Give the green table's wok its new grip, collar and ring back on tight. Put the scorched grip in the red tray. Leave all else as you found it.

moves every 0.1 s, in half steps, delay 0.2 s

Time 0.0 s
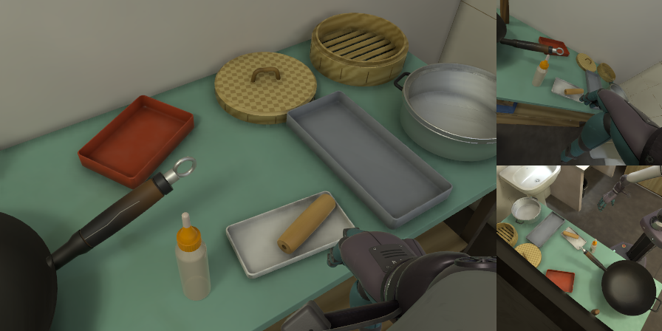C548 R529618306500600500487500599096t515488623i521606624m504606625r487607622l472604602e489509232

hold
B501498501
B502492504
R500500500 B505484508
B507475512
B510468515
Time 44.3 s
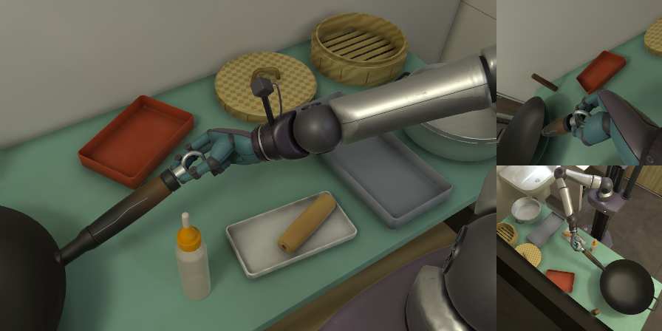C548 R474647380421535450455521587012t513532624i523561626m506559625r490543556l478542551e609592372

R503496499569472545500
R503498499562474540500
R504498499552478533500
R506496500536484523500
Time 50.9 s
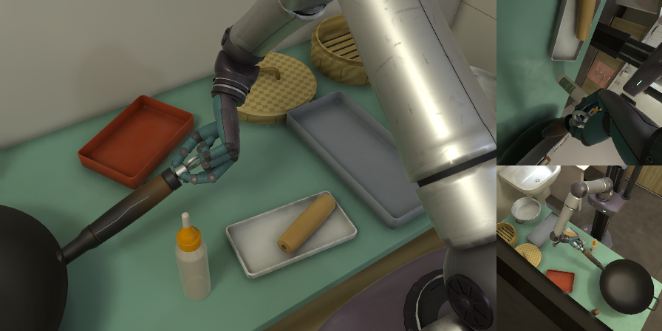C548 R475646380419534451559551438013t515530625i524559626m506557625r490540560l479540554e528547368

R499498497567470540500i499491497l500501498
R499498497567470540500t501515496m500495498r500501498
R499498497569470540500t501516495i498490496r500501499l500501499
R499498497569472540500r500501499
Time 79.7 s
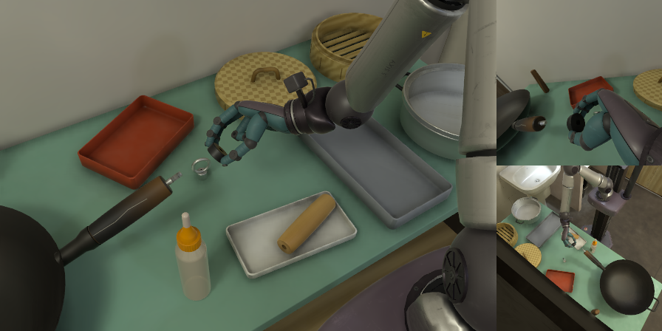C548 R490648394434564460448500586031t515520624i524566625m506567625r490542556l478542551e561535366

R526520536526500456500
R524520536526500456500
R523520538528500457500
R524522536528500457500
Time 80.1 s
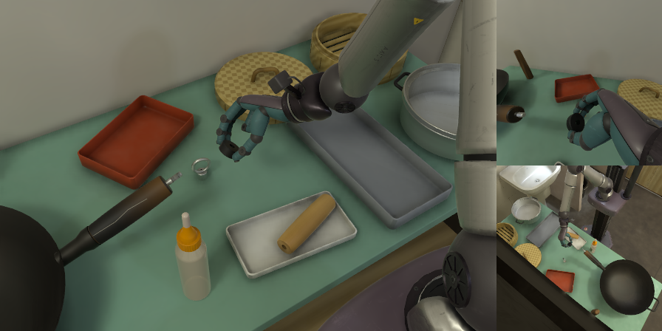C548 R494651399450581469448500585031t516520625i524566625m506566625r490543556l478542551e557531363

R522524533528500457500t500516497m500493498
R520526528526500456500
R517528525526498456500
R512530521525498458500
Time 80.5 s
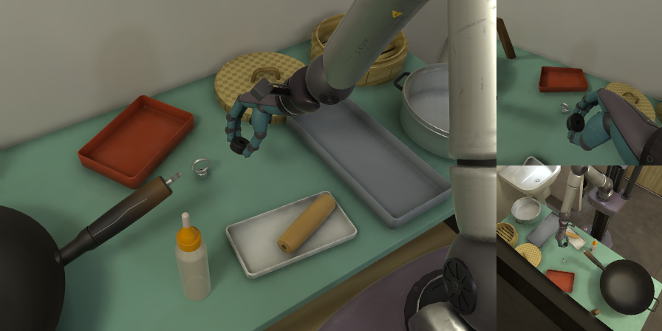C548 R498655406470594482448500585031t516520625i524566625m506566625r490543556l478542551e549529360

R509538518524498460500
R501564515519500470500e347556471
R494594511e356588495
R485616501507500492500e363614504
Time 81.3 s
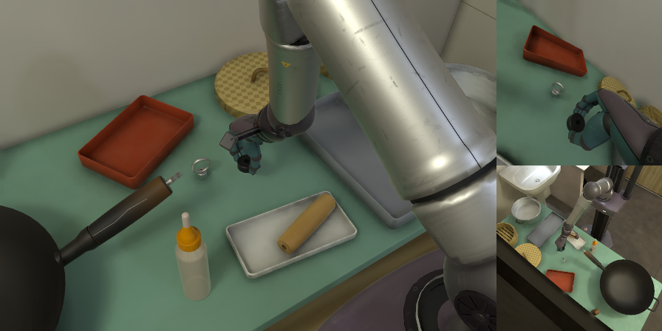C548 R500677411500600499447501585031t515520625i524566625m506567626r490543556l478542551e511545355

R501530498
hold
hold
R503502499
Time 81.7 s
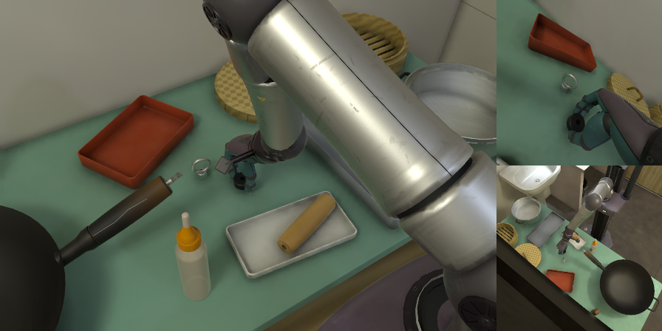C548 R498688410500600500447500585031t515520625i524566625m506567626r490543556l478542551e502556355

hold
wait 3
Rt501508499i499496499m500496499
Rt501500500i500499500m500499500
R503500499500498500500t500498500i500502500m500502500
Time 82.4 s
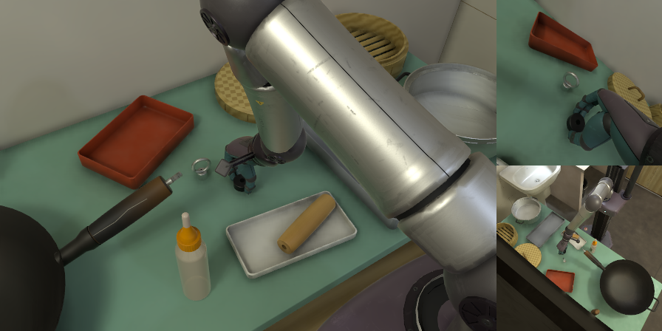C548 R498688410500600500447500585031t515520625i524566625m506567626r490543556l478542551e502556355

Rt500496500i500504500m500505500
R503498499t500491500i500514500m500514500r500499502l500499501
R502494501t500480500i500524500m500527499r500496503l500499503
R502478501t500485500i500521500m500529498r500498506l500499503
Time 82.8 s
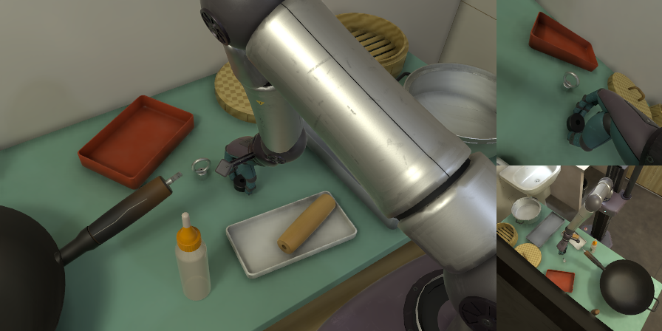C548 R498688410500600500447500585038t515517625i524569626m506570626r490543556l478542551e502556355

R501458498t500493499i499511499m500515498r500499504l501498506
R499434491501500496500m500501500r500500503
R493414483504500493500m500494501r500500502l500500503
R487394470509500486500r500500502l500500502e479422400
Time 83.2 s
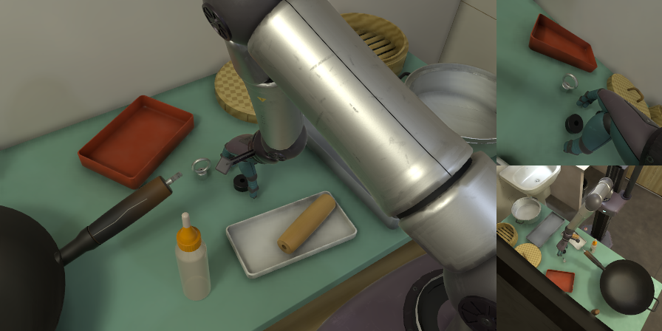C548 R498685410500600500446500584078t515501624i524592625m506598624r490540561l479539556e504552353

R482378460511502480500r500500502e470416365
R478366452514502477500r500500502e475414345
R476360452514502477500r500500502e499410348
R477360450515502475500r500500502
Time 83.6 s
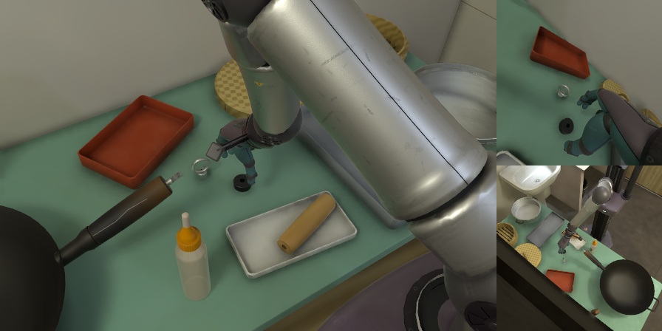C548 R496668406508600504447500585074t515502624i523592625m506592625r490540564l478539559e500539335

R475364449515504475500
R461374440515504475500
R444392430514502477500
R421430422510502482500
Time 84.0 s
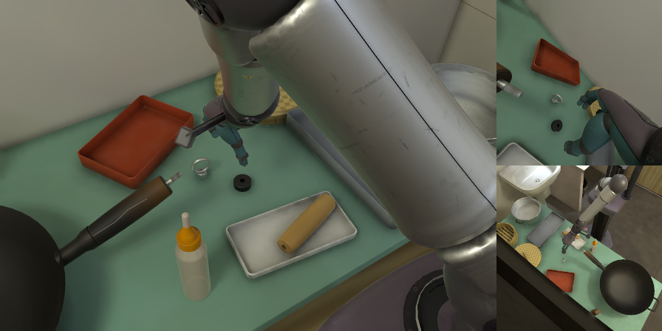C548 R492647399521597512448500585074t515502624i523592625m506592625r490540566l478539559e505525313

R404468416
R394502415
R388522413
R388532413
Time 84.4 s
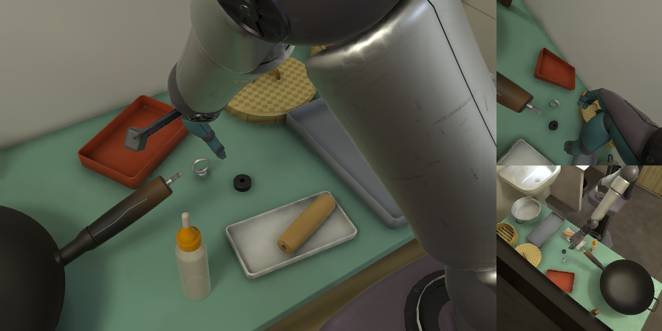C548 R480636387529594517449500586074t515502624i523592625m506592625r490540566l478539559e507522301

R386536414
R386538414
R393536419
R421526439
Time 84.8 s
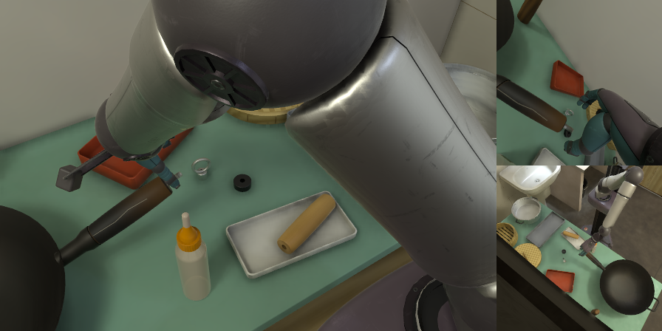C548 R462641374530594517449500586074t515502624i523592625m506592625r490540566l478539559e501527296

hold
hold
hold
hold
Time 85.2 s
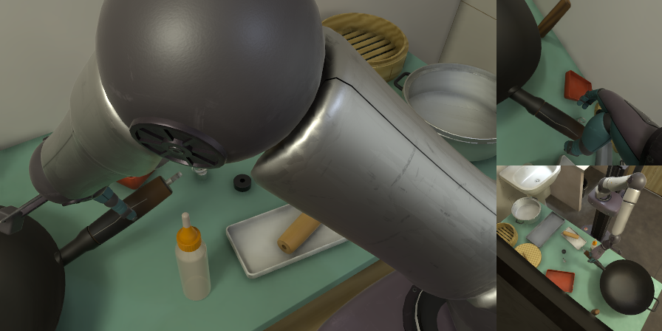C548 R449645365530594517449500586074t515502624i523592625m506592625r490540566l478539559e497531294

hold
hold
R508512503t500506500i500494500m500495500
R511524504
R514534507t500506500i500494500m500495500
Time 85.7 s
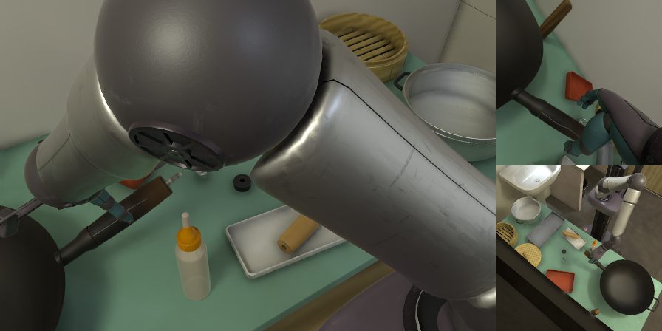C548 R449645365530594517449500586072t515503624i523590625m506591625r490540566l478539559e497531294

R516538508t500506500i500494500m500495500
R516540508t500505500i500494500m500495500
R517538506t500505500i500495500m500495500
R511526504501498503500t500504500i500495500m500495500
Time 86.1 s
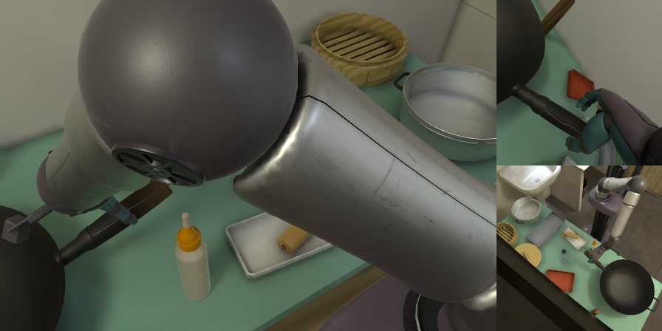C548 R451650366530594517449501586058t515510624i523583625m506585625r490540566l478539559e495534294

Rt500504500i500495500m500495500
Rt500504500i500496500m500495500
R504502499500500500500t500504500i500496500m500495500
Rt500504500i500496500m500495500
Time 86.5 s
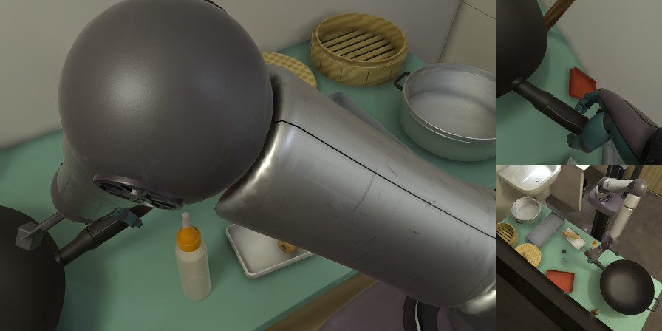C548 R452655366529594518448500586046t515516624i523576625m506578625r490540566l478539559e492537293

Rt500503500i500496500m500495500
Rt500504500i500496500m500495500
Rt500499500i500496500m500495500
Rt499500500i500501500m500499500
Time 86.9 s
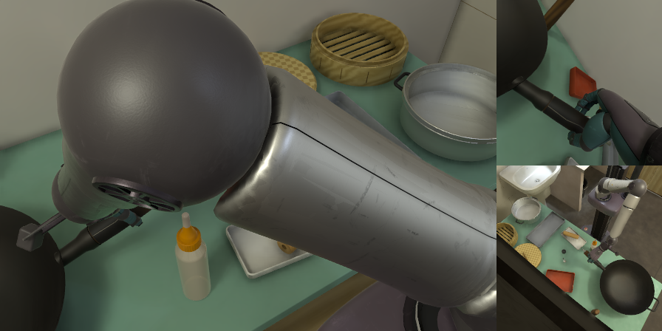C548 R452655366529594518448500586038t515519624i523572625m506572625r490540566l478539559e492537293

R504498499t500507499i500498500m500498499r500500499
R511494504t501515498i500496499m500495498r500500497l501500498
R520490509t501518496i499492498m500493497
R535482521t501516497m500492497r500500497l501501497e512486502
R552476528t501517496i499491498m499490497r500500497e518480504
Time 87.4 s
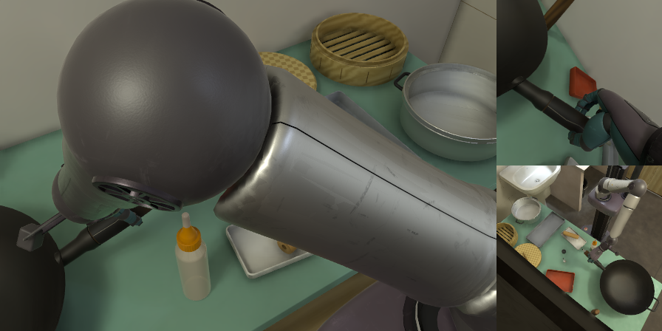C548 R453655366529594518448500586036t515520624i524571625m506571625r490540565l479539559e492537293

R562472536r500500497l500500498e521476505
R567470538r500500497l500500498e522474510
R569470539m500491498r500500497l500500498e523474512
R569470539e523474512
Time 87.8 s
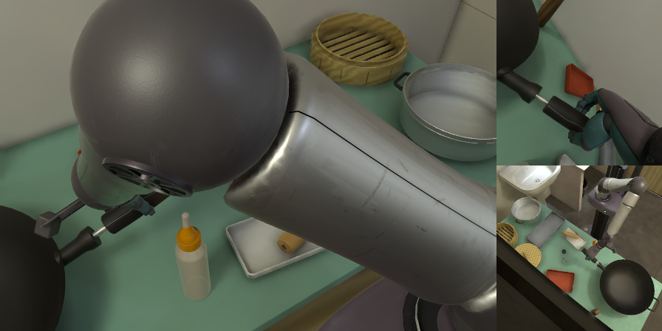C548 R460652371529594518448500586034t515521624i523570625m506570625r490540561l479540555e495533294

R569470539r500501498l500501498e525474515
R569470539e525476515
R569470539e524476517
R569470539r499501499l500501499e526476517
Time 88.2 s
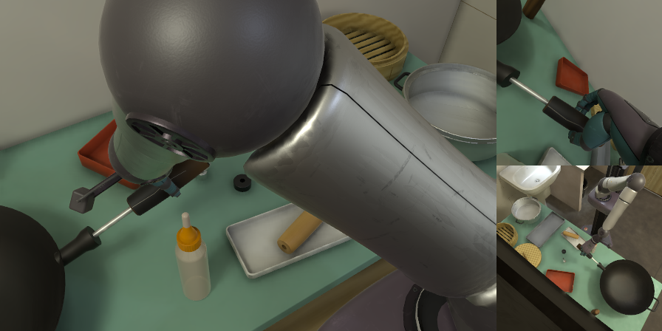C548 R469648376529594518448500586034t515521624i523570625m506570625r490540558l479540553e498530295

R569470539e525476519
R569470539
R569472539r500501499l500500499
R565472537
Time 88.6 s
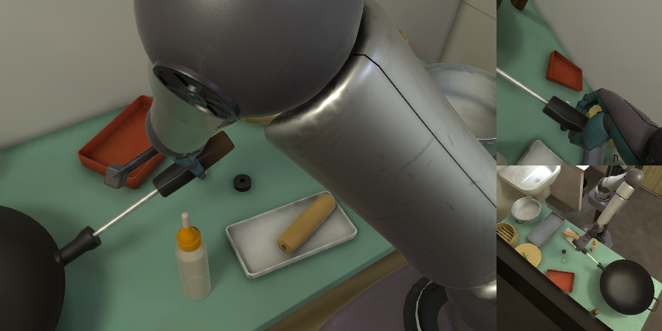C548 R479643383529594518448500586034t515521624i523570625m506570625r490541557l478541552e502526298

R548480525
R529486514
hold
hold
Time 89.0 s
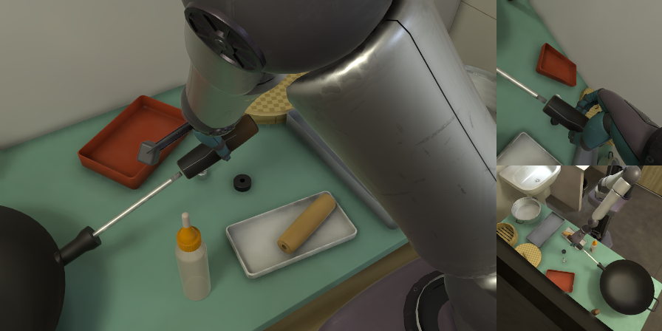C548 R490639389529594518448500586034t515521624i523570625m506570626r490542556l478541551e506523302

hold
hold
hold
R490510530494488506500
R475522559488478511500
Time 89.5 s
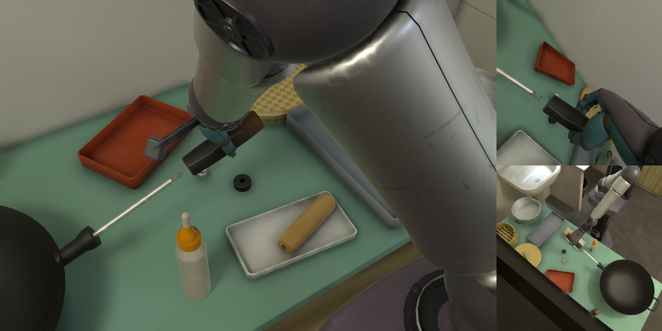C548 R490639389529594518448500586034t515521624i523570625m506570626r490542556l478541551e507522302

R467530584485470514500
R466530588484468516500
R465526583486468516500e573508658
R465522577488470517500e583514651
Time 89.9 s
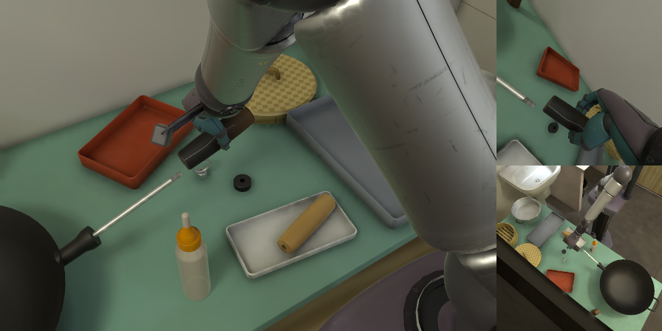C548 R486643399522596514438503578034t515521624i523570625m506570626r490542556l478541551e511523320

R465518572488472517500e554526620
R465518571488472515500e520538589
R459524570487472514500
R447534575485468514500
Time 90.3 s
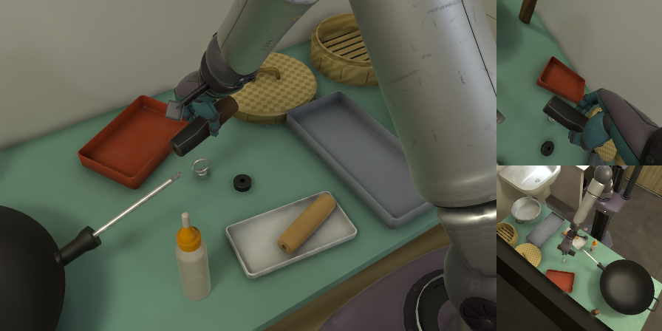C548 R480647410513598511427502568034t515521624i523570625m506570626r490542556l478541551e519524337

R430542580485470514500
R414550583488476511500
R397554577491484508500
R386558569496488507500e431626542
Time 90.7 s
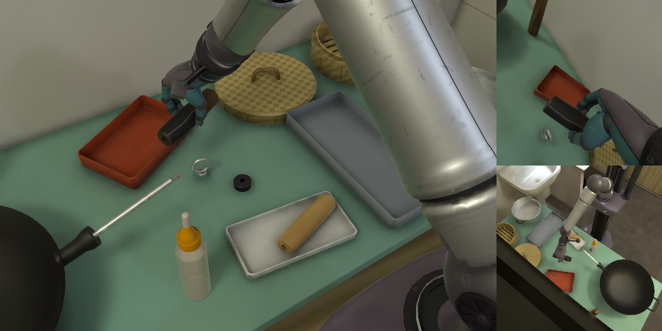C548 R469653423504600504416502554034t515521624i523570625m506570626r490542556l478541551e514538351

R377558561496490505500
R375558556498490506500
R394548544498492506500
R430532527
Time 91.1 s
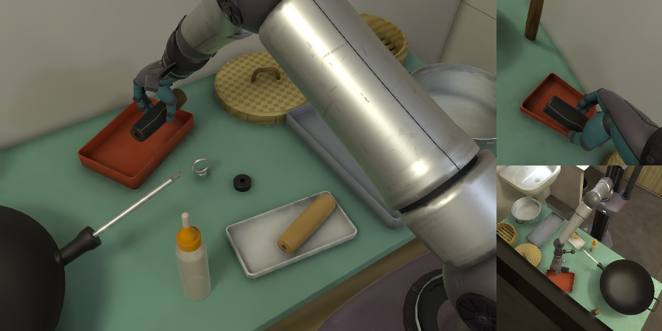C548 R450663434502600500413501549034t515521624i523570625m506570626r490542556l478541551e504558357

R464514511
hold
hold
hold
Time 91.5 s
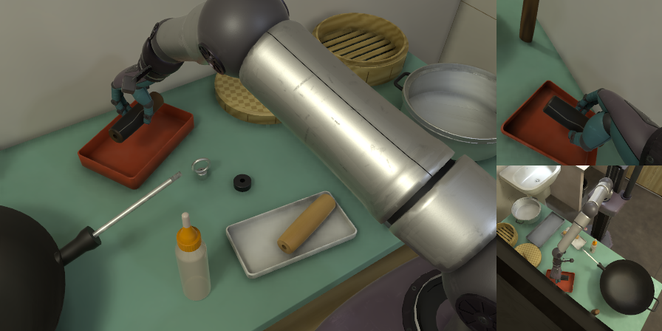C548 R442667437500600500412500547034t515521624i523570625m506570626r490542556l478541551e501568359

hold
hold
R499522502
R494546506500502500500
R493566508
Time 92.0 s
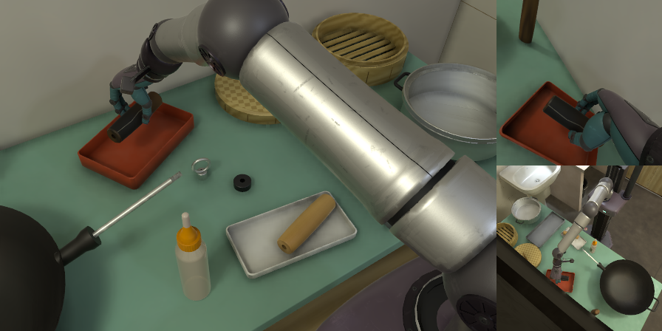C548 R441667437500600500412500547034t515521624i523570625m506570626r490542556l478541551e500569360

R493570508
R497568503
R500562500
R501548498
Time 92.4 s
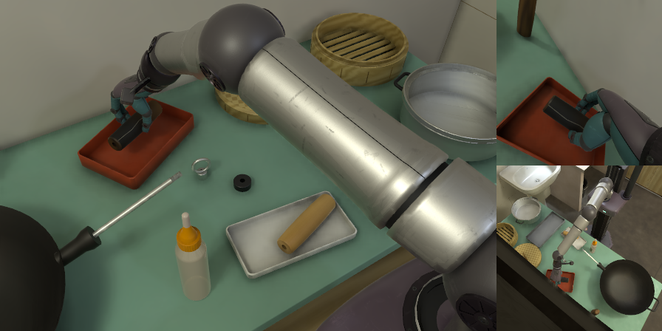C548 R440675439500600500412500548034t515521624i523570625m506570626r490542556l478541551e500577362

R503534499
R503518499
R504508499
hold
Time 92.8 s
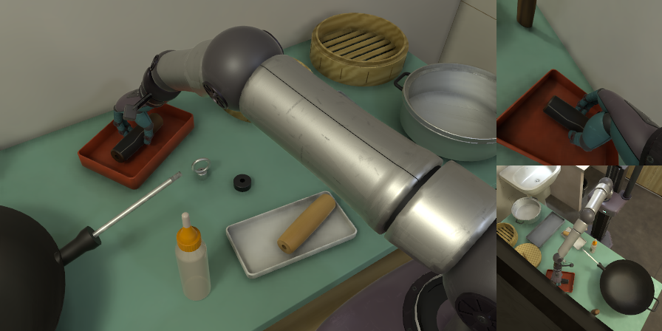C548 R439684439500600500412500548034t515521624i523570625m506570626r490542556l478541551e500584363

hold
hold
hold
R503500499
hold
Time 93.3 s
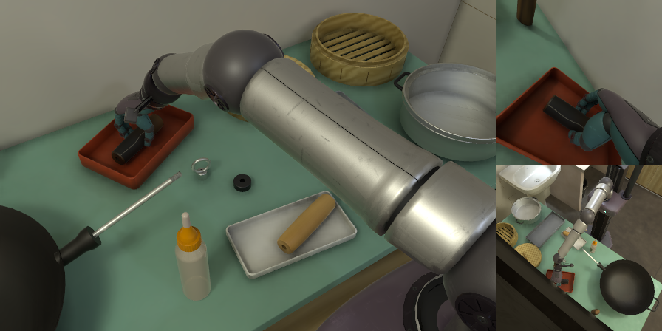C548 R439685439500600500412500548033t515521624i523570625m506570625r490542556l478541551e501585363

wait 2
Rt501508499i500496500m500495499
Rt500499500i500499500m500499500
Rt500498500i500502500m500502500
Rt500496500i500504500m500504500
Rt500491500i500511500m500513500r500499502l500499501
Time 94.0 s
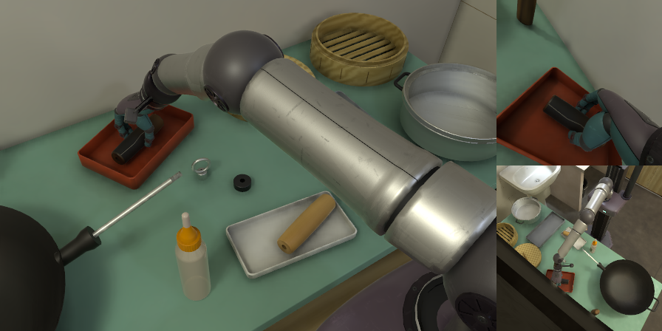C548 R439685439500600500412500548035t515520624i524570625m506570626r490542556l478541551e500585363

Rr500497503l501497503
Rt500495500m500507499r500499506l501498505
Rr500499504
Rr500500503
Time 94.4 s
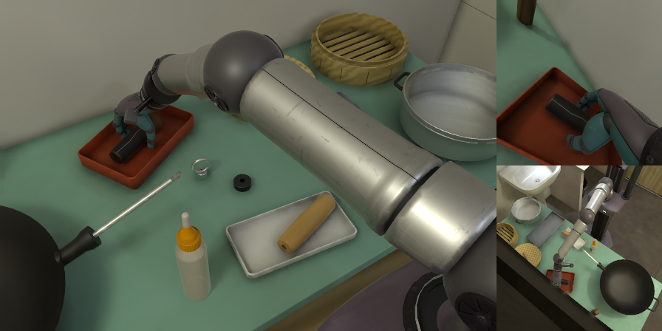C548 R439685439500600500412500548054t515512624i524580625m506582626r490540559l478539553e500585363

Rr500500502l500501503
Rr500500502l500500504
Rr500500502l500500502
Rr500500502l501500501
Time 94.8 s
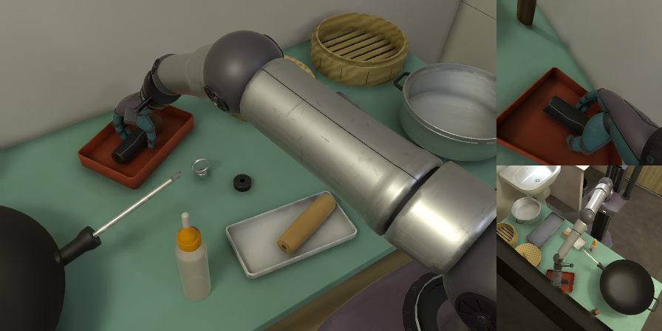C548 R439685439500600500412500548055t515511624i524581625m506582625r490540563l478539558e500585363

Rr500500502l501500501
R503484499
R503460499e493476489
R504436499
R505422498
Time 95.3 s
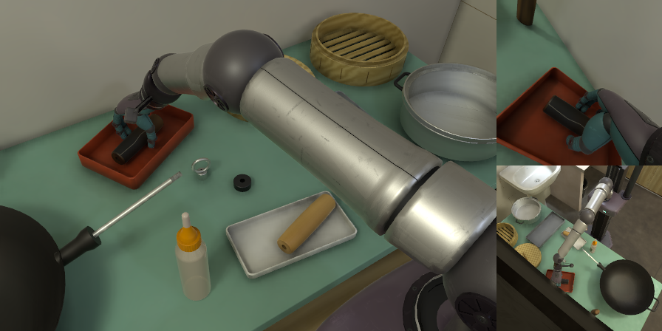C548 R439684439500600500412500548055t515511624i524581625m506582625r490540566l479539560e500584363

R517418489
R534420476500502500500
R561428458497504501500
R587442439497506501500
